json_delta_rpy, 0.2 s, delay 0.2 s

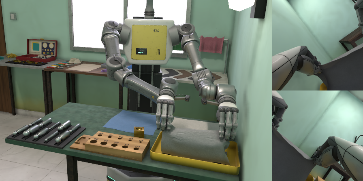R 882 23 903, 60 -14 -79, 77 -18 61, 0, tips 17 43 135, 26 55 136, 6 51 135, -11 51 132. L 945 217 901, 59 -14 -79, -77 18 -61, 0, tips 17 -44 136, 25 -54 136, 6 -52 135, -11 -51 132. Base. Camera 1780 -116 1303, -96 3 -28, 2 100 2

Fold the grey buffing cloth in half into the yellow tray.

{"right": {"position": {"x": -7.5, "y": 4.1, "z": -18.3}, "rotation": {"roll": 0.4, "pitch": 0.9, "yaw": 0.0}}, "left": {"position": {"x": -7.1, "y": 4.6, "z": -18.1}, "rotation": {"roll": 0.3, "pitch": 1.0, "yaw": 0.0}}}
